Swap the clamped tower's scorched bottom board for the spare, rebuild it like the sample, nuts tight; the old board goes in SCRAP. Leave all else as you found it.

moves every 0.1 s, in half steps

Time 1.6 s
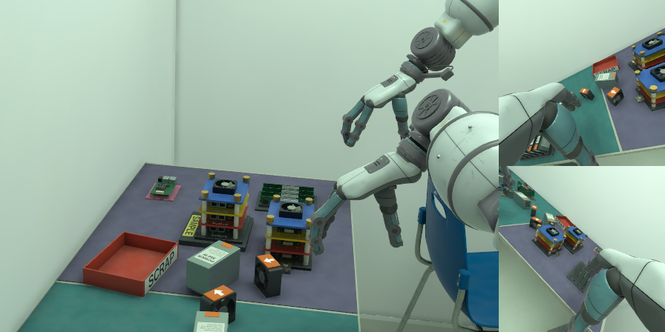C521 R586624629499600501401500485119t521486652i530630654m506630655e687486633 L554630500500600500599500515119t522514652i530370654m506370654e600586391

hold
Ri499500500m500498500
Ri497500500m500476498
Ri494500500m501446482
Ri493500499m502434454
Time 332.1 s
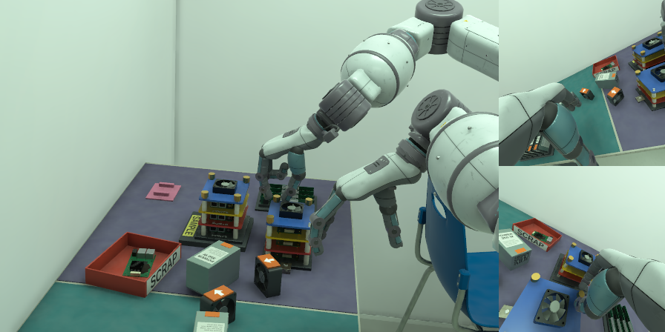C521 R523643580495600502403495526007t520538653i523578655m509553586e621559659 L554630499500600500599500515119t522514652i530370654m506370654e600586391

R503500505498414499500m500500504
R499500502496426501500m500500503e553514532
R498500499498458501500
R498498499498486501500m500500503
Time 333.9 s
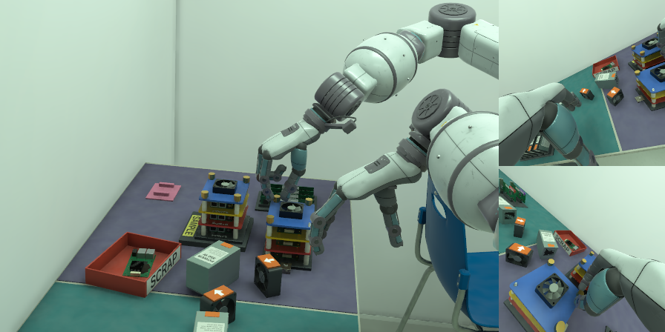C521 R523643581495600499401495484001t522543653i524575655m509554592e632562666 L554630500500600500599500515119t522514652i530370654m506370654e600586391

Rt501515495i502484495
Rm500500496
R500500500500514500500m500500496
R500500500500532500500m500500496
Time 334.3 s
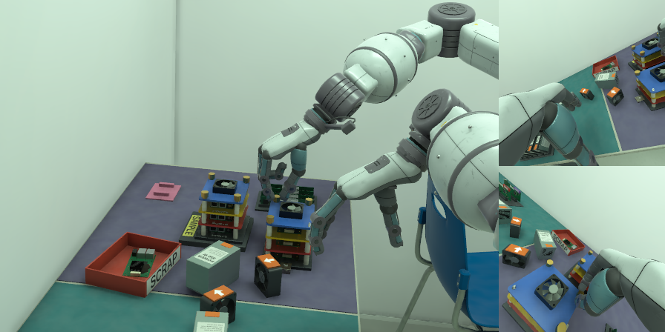C521 R523643581495600499401495488000t521544652i524574654m509554587e631562665 L554630500500600500599500515119t522514652i530370654m506370654e600586391

R500500500502544501500m500500496
R498500499502546501500t503514496m500500496
R500500500502548501500
R500500500502548499500m500500496
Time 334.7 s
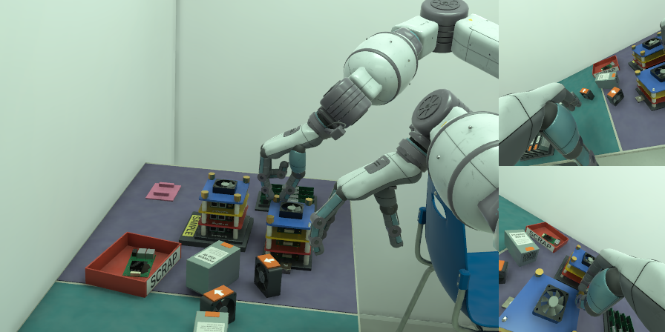C521 R523643580494600501403494525000t520544653i524574654m509554582e624558661 L554630499500600500599500515119t522514652i530370654m506370654e600586391

R499502502502546499500t504513496i502488496m500501497
R499502502502546499500t503510497i501491497
R500500500502534501500t503509497m500502498
Rt504511497
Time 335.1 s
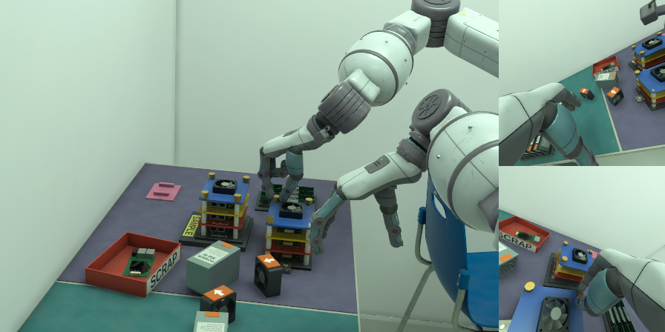C521 R523643581495600502414494550001t520543653i524573654m509555579e616553654 L554630500500600500599500515119t522514652i530370654m506370654e600586391

Rt505512497i502490497
Rt505514496i502488496
Ri502489496
R500502500t502506498i500495498
Rt500499500i499500500
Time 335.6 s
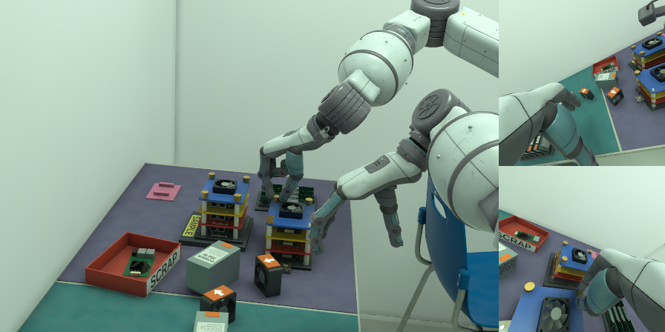C521 R523643581495600503414494550002t519543653i524574654m509556578e616553654 L554630500500600500599500515119t522514652i530370654m506370654e600586391

Ri500501500
Rt500499500
R500500500t500499500i500501500
R500498500t500498500i499502500
R500488500t501494500i499505500m500500502
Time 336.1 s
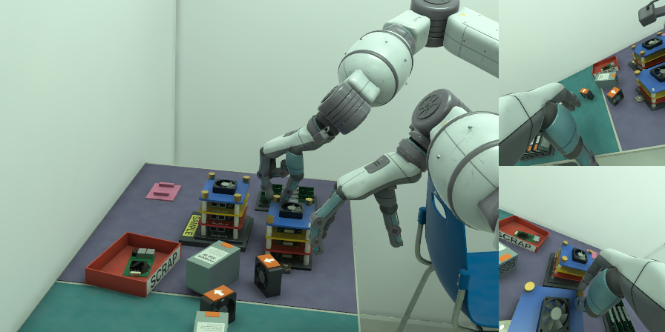C521 R523643581495600503414494551005t519541653i524576654m509556578e616553654 L554630500500600500599500515119t522514652i530370654m506370654e600586391

R500476500i499506500
R505470504t502496500i500504500m500498508
R513472512m500498510e522504517
R527482527499494498500e544520536
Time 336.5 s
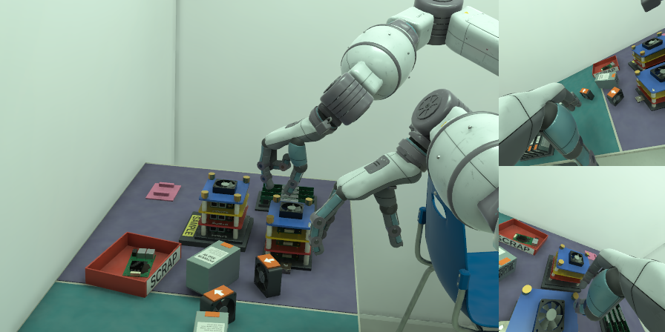C521 R524638581495600503414494551012t521535653i523581654m509554584e619552656 L554630500500600500599500515119t522514652i530370654m506370654e600586391

R544492542499484498500m500501504
R557500555500476500500m500500503
R563504561500468500500m500500503
R565510563498464499500
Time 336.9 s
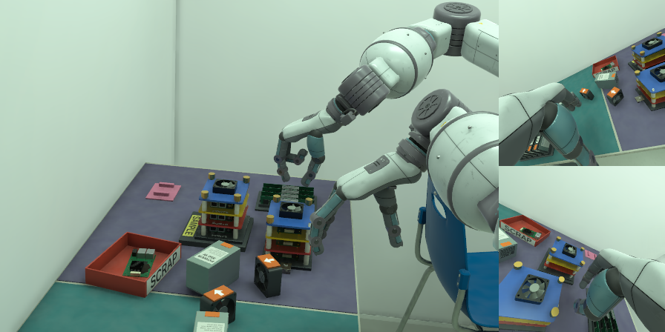C521 R535636592495600502407495535012t521535653i524581654m509554591e638564669 L554630500500600500599500515119t522514652i530370654m506370654e600586391

R565516561498464499500
R561528556500470500500
R552540549500478500500
R535554536500486500500
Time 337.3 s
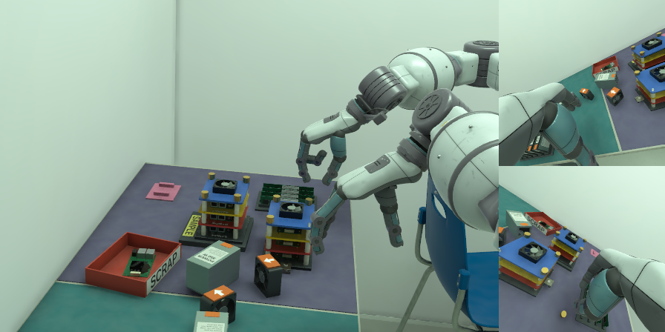C521 R548642604494600501401494514012t521535653i524581654m509554592e664587678 L554630500500600500599500515119t522514652i530370654m506370654e600586390

R520566518
R507568506
R502564501
R500554500
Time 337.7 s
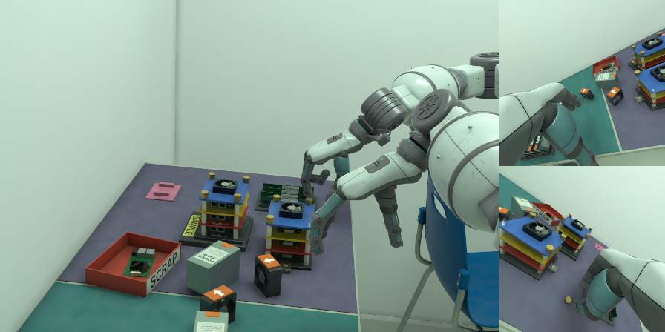C521 R551656607495600501401495511012t521535653i524581654m509554592e669592679 L554630500500600500599500515119t522514652i530370654m506370654e600586391

R500540500
R500524500
R500514500
hold
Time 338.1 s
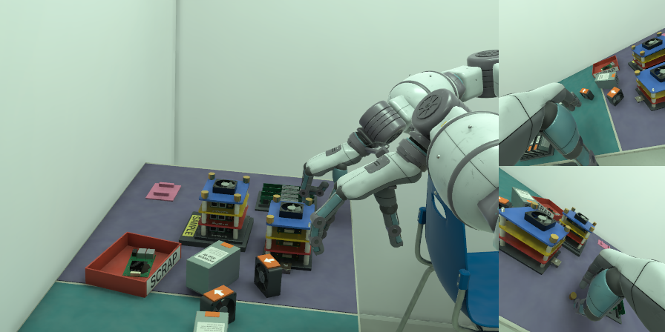C521 R551662607495600501401495511012t521535653i524581654m509554592e667591679 L554630500500600500599500515119t522514652i530370654m506370654e600586391

hold
R500510492
R500522485
R500526487
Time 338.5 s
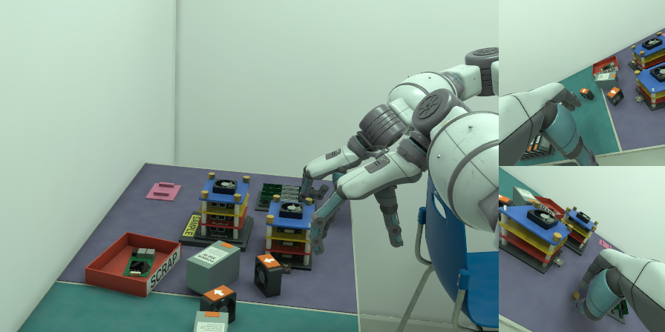C521 R551665605495600501401495511012t521535653i524581654m509554592e665589678 L554630500500600500599500515119t522514652i530370654m506370654e600586391

R499520496
R501512498
hold
hold
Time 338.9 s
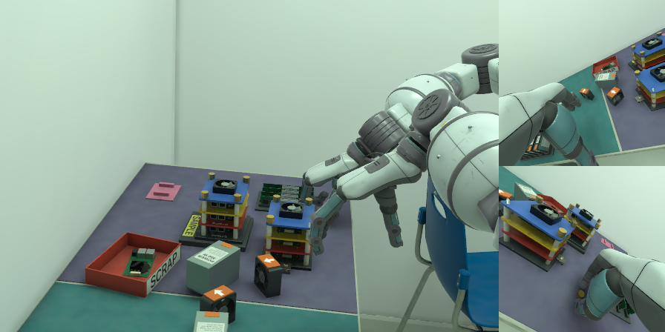C521 R551667605495600501401495511012t521535653i524581654m509554592e663588678 L554630500500600500599500515119t522514652i530370654m506370654e600586391

hold
Ri499500500
Rt500503501i500497501
hold
Rt500504500i500495500
Rt500506500i500494500
